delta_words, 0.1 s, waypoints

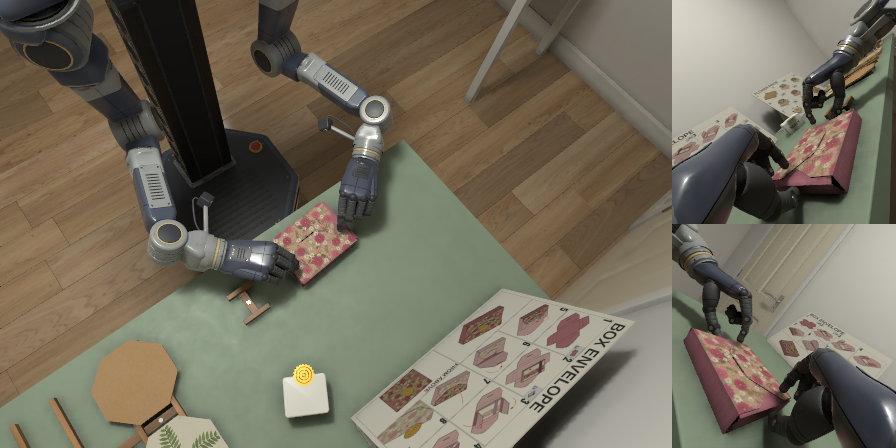R -22 951 290, 60 80 -7, 79 -60 -9, 15, tips 15 26 124, 15 68 125, 6 44 75, -10 41 66, -21 39 59. L 93 952 395, -15 79 -59, 19 61 77, 14, tips 15 -26 124, 16 -67 125, 6 -43 74, -10 -40 66, -22 -39 60. Base. Camera 985, 8 92 38, 100 -8 0

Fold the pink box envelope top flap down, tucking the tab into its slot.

R right 6 away 5 tipaway 0 open 1t500500500i500500501m500500501r500500500l500500500 L left 5 near 5 tipaway 1 ccw 1 open 1t500501501i500500500m500500500r500500500l500500500 B500501500
